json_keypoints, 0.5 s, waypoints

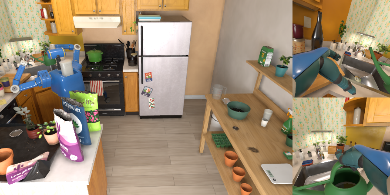R 535 -81 309, 58 41 -71, 71 -68 19, 0, tips 49 76 96, 20 42 81, 4 41 51. L 455 229 236, 44 -73 -53, -87 -48 -6, 96, tips 15 12 123, 21 -106 124, 4 -106 125. Base. Camera -2363 1211 1150, 56 -68 -48, -77 -64 0
{"right": {"points": [465.5, -129.7, 393.3, 528.0, -74.1, 306.7, 542.1, -87.7, 310.4], "thumb": [48.8, 76.3, 95.7], "index": [20.0, 41.9, 80.8], "middle": [4.4, 41.4, 51.1]}, "left": {"points": [402.8, 316.1, 298.9, 404.6, 200.7, 232.4, 506.0, 256.5, 239.3], "thumb": [15.1, 11.9, 123.1], "index": [21.2, -105.6, 124.3], "middle": [4.1, -106.2, 125.3]}, "base": [0.0, 0.0, 0.000]}

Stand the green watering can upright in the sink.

{"right": {"points": [465.2, -128.8, 395.0, 527.2, -73.6, 307.8, 541.4, -87.3, 311.5], "thumb": [40.7, 78.8, 96.4], "index": [21.7, 40.5, 68.7], "middle": [5.5, 44.0, 49.8]}, "left": {"points": [402.2, 315.5, 299.4, 404.2, 200.3, 232.4, 505.6, 256.1, 239.8]}, "base": [4.5, -6.5, -0.033]}
